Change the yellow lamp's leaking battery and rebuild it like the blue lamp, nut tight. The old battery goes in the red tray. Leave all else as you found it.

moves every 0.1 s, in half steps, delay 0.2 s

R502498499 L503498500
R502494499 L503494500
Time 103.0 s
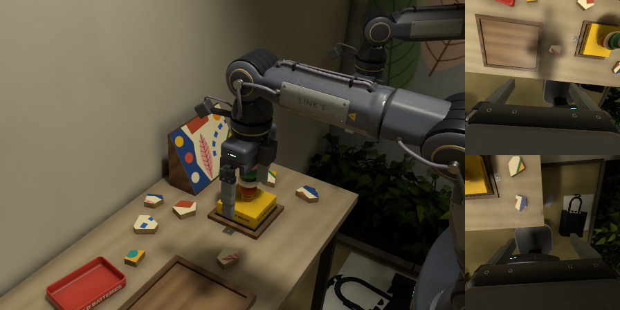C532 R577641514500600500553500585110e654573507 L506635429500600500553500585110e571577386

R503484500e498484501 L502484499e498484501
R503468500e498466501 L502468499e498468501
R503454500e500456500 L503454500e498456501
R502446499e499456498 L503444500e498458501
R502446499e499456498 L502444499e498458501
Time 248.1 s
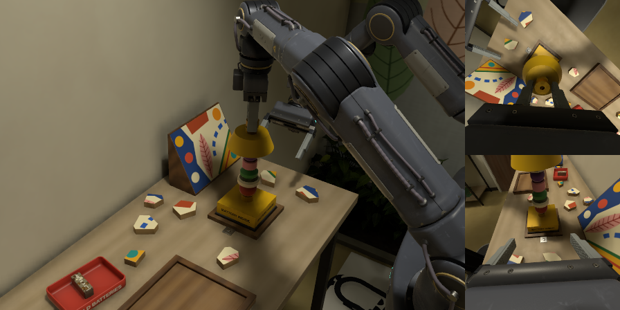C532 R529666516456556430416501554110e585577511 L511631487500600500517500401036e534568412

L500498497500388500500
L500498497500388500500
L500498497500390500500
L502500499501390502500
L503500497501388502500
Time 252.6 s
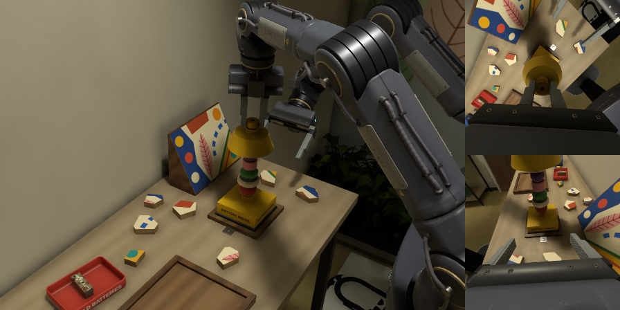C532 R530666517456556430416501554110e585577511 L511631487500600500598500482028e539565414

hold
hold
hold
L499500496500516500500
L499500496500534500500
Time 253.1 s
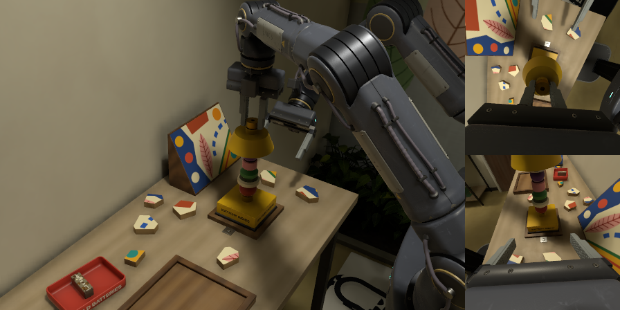C532 R530666517456556430416501554110e585577511 L511631487500600500592500462028e538566414

L499500496500556500500
L499500496498570501500
L499500498500564500500
L502500499500546500500
L502498499500526500500
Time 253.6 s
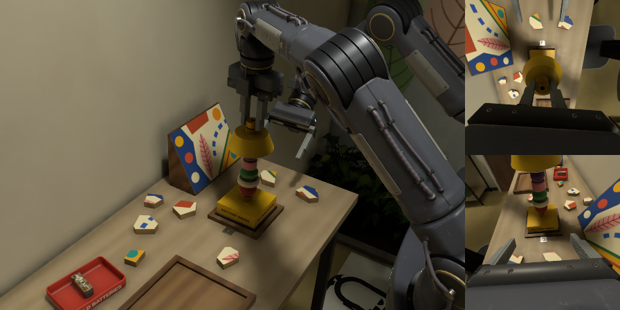C532 R529666516456556430416501554110e585577511 L511631487500600499569500428028e536567413

hold
hold
L502498499500518500500
L502498499500542500500
L502498499500570500500
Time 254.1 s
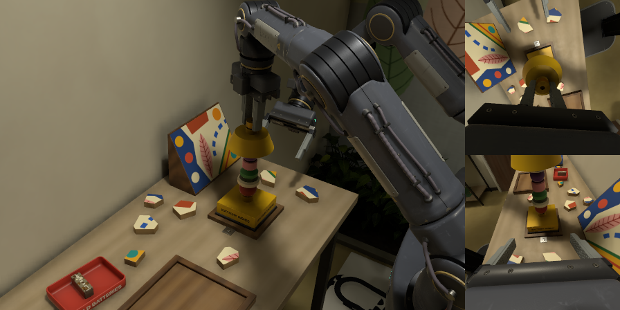C532 R529666516456556430416501554110e585577511 L511631487500600499556500417026e535567413

L502498499500592500500
L502500499500600500500
L502500499500600500500
L502500496500584500500
L502500496500564500500
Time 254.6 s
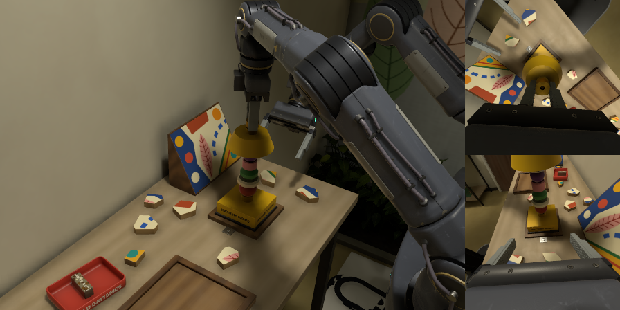C532 R529666516456556430416501554110e585577511 L511631487499600499497499400026e533569412

L500498497500536500500
hold
hold
L502498496500506500534
hold
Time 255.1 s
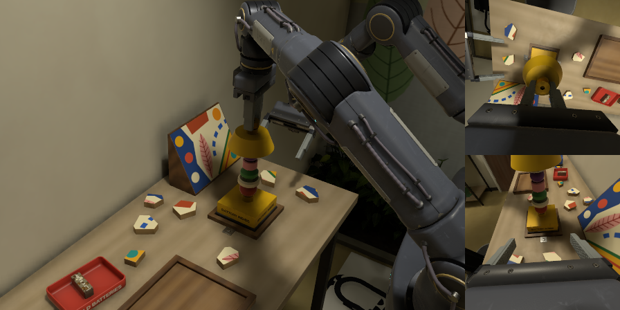C532 R530666517456556430416501554110e585577511 L511631488499600500454500411026e531571411

hold
hold
hold
L500500497
L500500497500500500500
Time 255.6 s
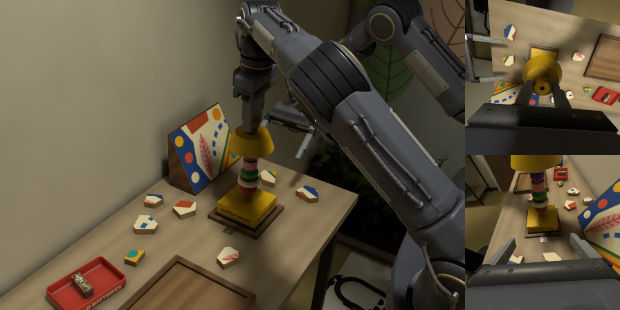C532 R530666516456556430416501554110e585577511 L511631487499600500452500412046e531571411

hold
L502496499
L502486499
L503472497
L505450493
L508434482
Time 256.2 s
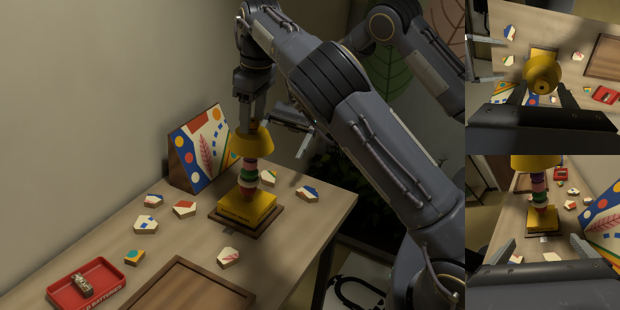C532 R529666516456556430416501554110e585577511 L511630487500600500452500412060e531570411

L516438460
L525450437
L530466424
L531472423
L526480441
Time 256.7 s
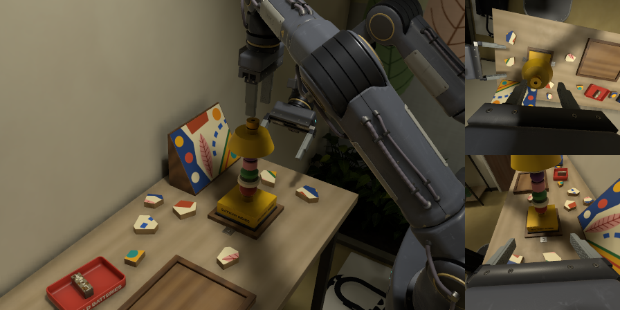C532 R530666517456556430416501554110e585577511 L514617480499600500452500412060e534564404

L516488463e503490466
L508496482
L503498492
hold
hold
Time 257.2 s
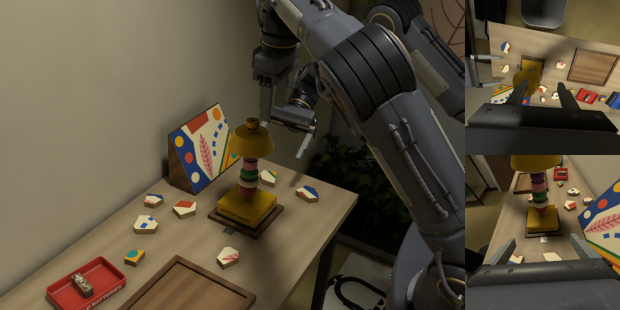C532 R529666516456556430416501554110e585577511 L519612467499600500452500412060e537558391

hold
hold
hold
hold
hold
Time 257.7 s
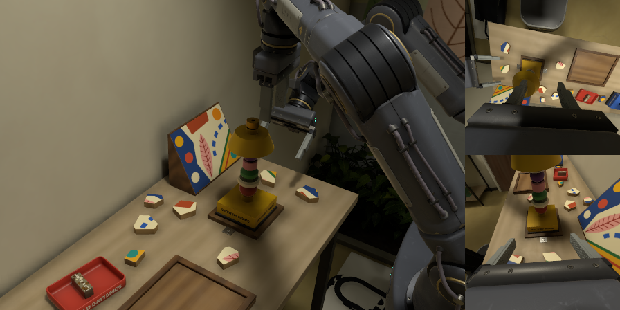C532 R529666516456556430416501554110e585577511 L519612467500600500452500412060e537558391

hold
hold
hold
hold
hold
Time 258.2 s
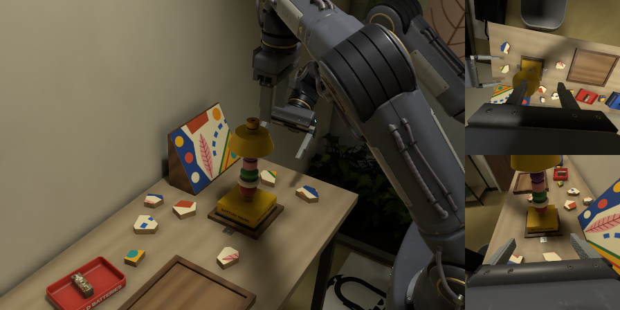C532 R529666516456556430416501554110e585577511 L519612467500600500452500412060e537558391

done
